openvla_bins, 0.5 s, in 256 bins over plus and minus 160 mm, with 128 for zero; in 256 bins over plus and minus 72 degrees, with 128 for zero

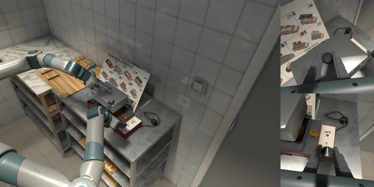R -104 172 1114, 38 29 88, 75 46 -48, 33. L -191 -22 1190, 64 43 64, 30 63 -72, 29. Base. Camera 981, 5 -76 -65

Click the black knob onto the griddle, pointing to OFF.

132 130 128 128 129 130 1 128 131 129 128 128 128 0 128 128 128
